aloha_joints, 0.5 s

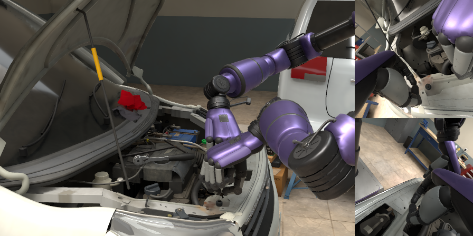R joints 59 29 -82 82 102 -60 -70, 637 -70 56, -2 6 -100, -34 94 6, 0, tips 29 65 196, 32 91 197, 12 77 117, -17 72 104, -37 70 95. L joints 44 28 -80 112 6 -96 94, 638 140 57, 6 3 -100, -95 -31 -7, 0, tips 29 -65 195, 32 -93 197, 12 -77 116, -17 -72 104, -38 -71 94. Torso joints 635. Camera 442 1545 726, 23 -93 -27, -97 -24 1
[0.766, 0.496, -1.402, 1.958, 0.104, -1.682, 1.645, 0.00, 0.029, -0.065, 0.195, 0.032, -0.093, 0.197, 0.012, -0.077, 0.116, -0.017, -0.072, 0.104, -0.038, -0.071, 0.094, 1.031, 0.505, -1.426, 1.436, 1.779, -1.046, -1.229, 0.00, 0.029, 0.065, 0.196, 0.032, 0.091, 0.197, 0.012, 0.077, 0.117, -0.017, 0.072, 0.104, -0.037, 0.070, 0.095, 0.635]

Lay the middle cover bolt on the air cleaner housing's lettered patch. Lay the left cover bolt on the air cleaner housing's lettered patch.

[0.766, 0.496, -1.402, 1.959, 0.103, -1.683, 1.645, 0.00, 0.030, -0.068, 0.194, 0.032, -0.091, 0.197, 0.012, -0.077, 0.116, -0.018, -0.072, 0.103, -0.037, -0.071, 0.094, 1.042, 0.534, -1.412, 1.471, 1.760, -1.008, -1.130, 0.00, 0.029, 0.069, 0.194, 0.033, 0.088, 0.196, 0.011, 0.077, 0.117, -0.018, 0.072, 0.104, -0.037, 0.071, 0.094, 0.635]
